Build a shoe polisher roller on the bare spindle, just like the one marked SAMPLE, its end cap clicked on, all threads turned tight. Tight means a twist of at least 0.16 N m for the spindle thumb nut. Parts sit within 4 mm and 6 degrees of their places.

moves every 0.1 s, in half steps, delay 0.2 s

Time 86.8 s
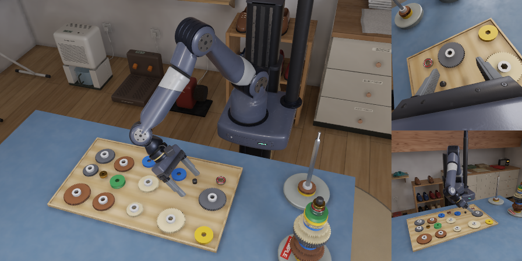C543 R482737439562571466451500413085e492637497

R372504498498528502500
R372506498498528500500
R372506498500528500500
R372506498500530500500
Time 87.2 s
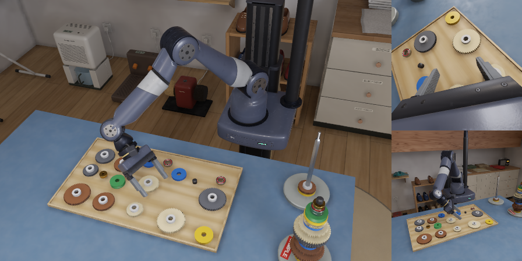C543 R453738439553571454434500425085e480646500

R372504498498530502500
R386504498498526502500
R410504498500520500500
R441504498500514500500
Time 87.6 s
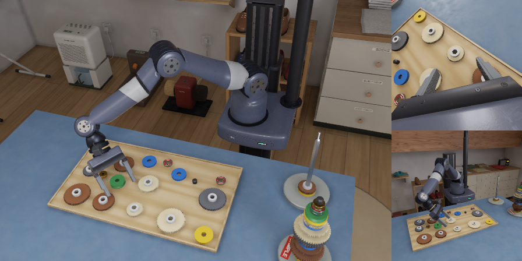C543 R424739439542571443420500440085e468659503

R475502498
hold
hold
hold
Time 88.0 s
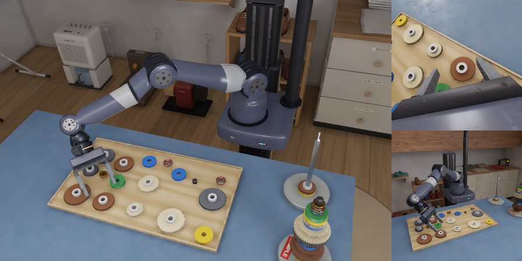C543 R410739438537571439414501449085e463669504

hold
hold
R504500501
hold
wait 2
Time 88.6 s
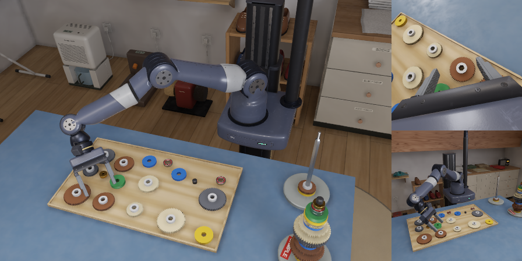C543 R411739438536571439414500449085e463669504

R502522487
R502542477
R503552481
R501544492
R502534498
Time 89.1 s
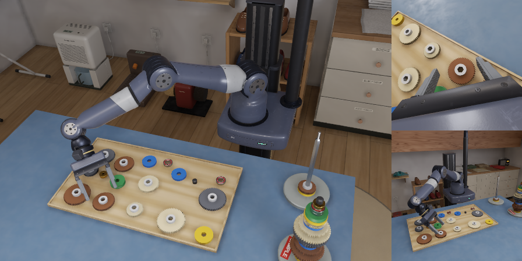C543 R411744436536571439414501449085e462672503

R502522502
R502510502
hold
hold
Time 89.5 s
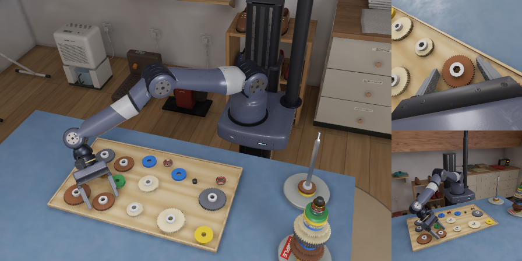C543 R411751435536571439414500449085e461677501

R502502502498500502460
R502502502498500502460
R500502500500502500460
R500502500500500500490
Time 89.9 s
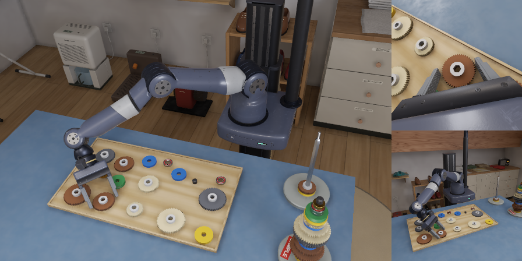C543 R411751435536570439414500449076e461677502

R502480500500500502490
R504442499500500502490
R531418501500494500500
R572422505500486500500
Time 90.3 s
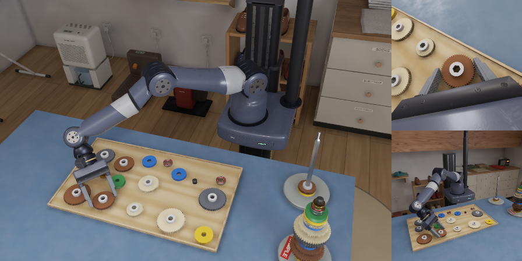C543 R411748435536571439414500449074e461675502

R603434508500482500500
R615444508500480500500
R619450507500478498500
R621452509502476498500
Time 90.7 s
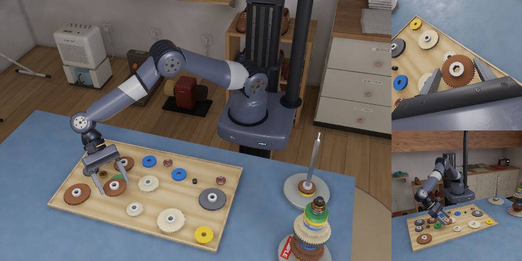C543 R427732435541571442419499441074e470657503

R621452509502476500500
R621452509500478500500
R621452509500478500500
R621452509500478498500
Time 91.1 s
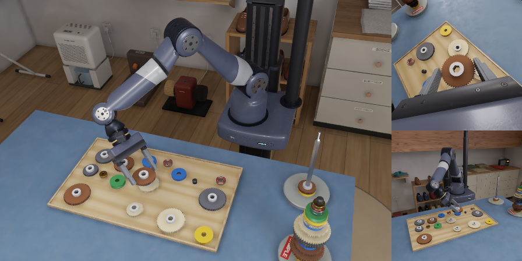C543 R453721437550571450430499429074e485640503

R619452507500478498500
R621452507500476500500
R621452507500476500500
R619452507502478498500
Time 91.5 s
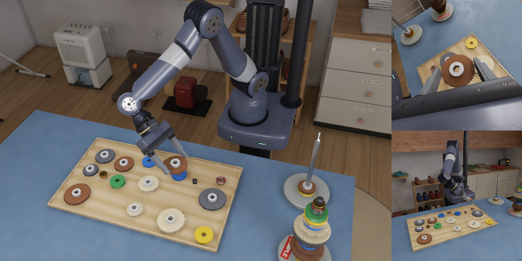C543 R479710438557571459442499418074e501627506

R619452509502478498500
R619452509500478498500
R619452509500478498500
R619452507500478500500
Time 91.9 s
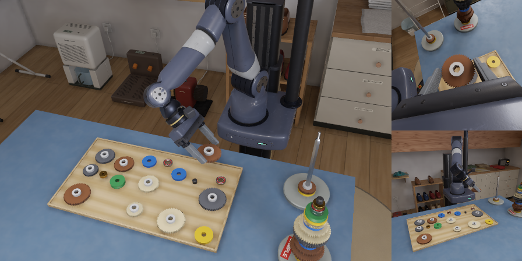C543 R506699440563571469457500410074e517619512

R619452505500478500500
R619452507500478498500
R619452507500478498500
R617452508500478498500
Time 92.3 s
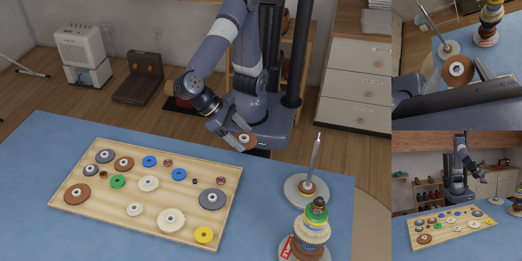C543 R532689441567571480472500404074e530615519

R607454507500480498500
R584464505500484498500
R555478502500490498500
R524490500
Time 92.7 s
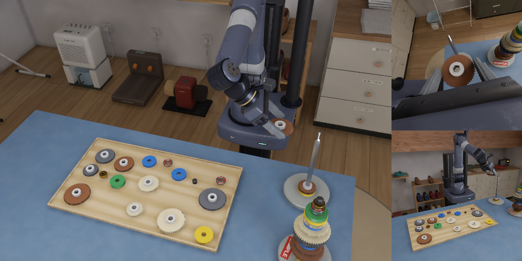C543 R556679443570571491487500401074e537613525

R504498499
hold
hold
hold
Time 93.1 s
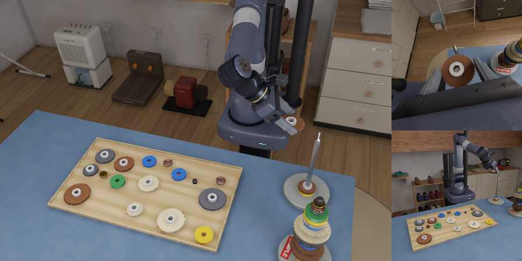C543 R561676443570571493490500400074e538613526

hold
R496502501
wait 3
R532504498
R566504496
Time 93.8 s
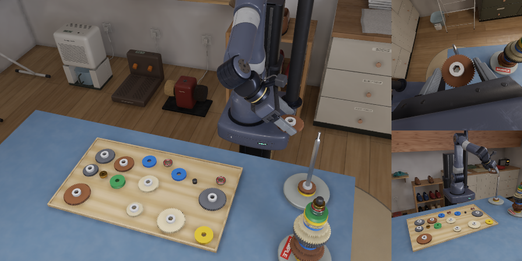C543 R560677443570571493490500400074e538613526

R584506495
R584512493500498498500
R562528495
R534544498
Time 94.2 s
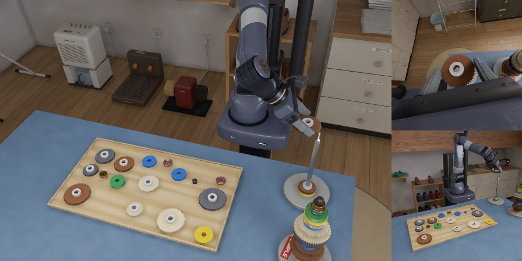C543 R575678441570571493491500400074e540613527

R514554500
R502558502
R498562502
R498570500
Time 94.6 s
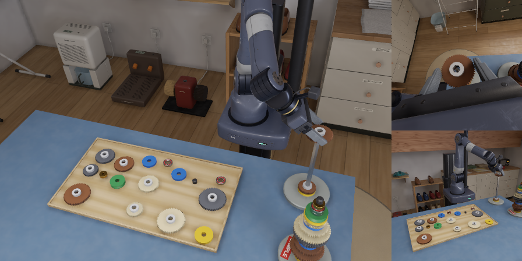C543 R582687441571570494491500400074e541613523

R498586500
R498604500
R498614500
R498614500
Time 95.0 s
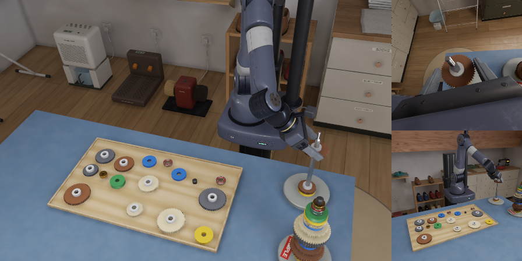C543 R582704441571570494491500400074e541615515

R498614500
R498610500
R498592500
R498568500
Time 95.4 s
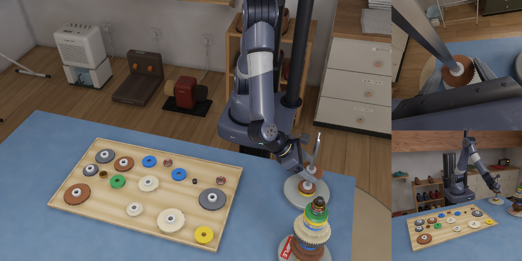C543 R582729441571570494491500400074e541621498

R498544500
R498524500
hold
hold
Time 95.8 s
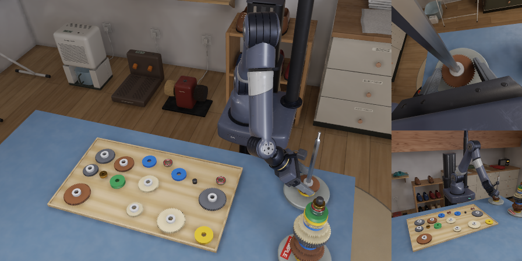C543 R582742441571570494491500400074e540628486

R498508500500500502513
hold
hold
hold
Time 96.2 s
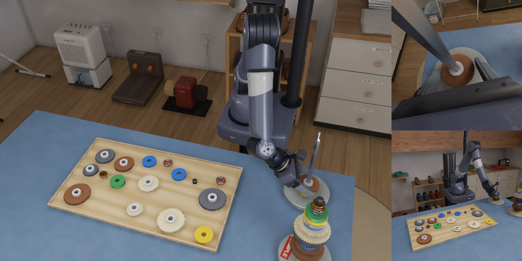C543 R582743441571570494491500400084e540628485

R494494503
R468474506
R436454507500502500500
R410448508500506500500
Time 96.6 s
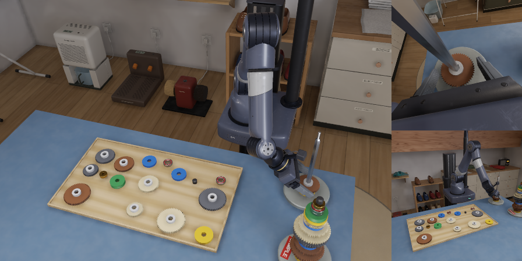C543 R581742441571571494491500400087e540628485

R392454509500510500516
R381474507500518500500
R375496504500526500500
R371508505500528500500
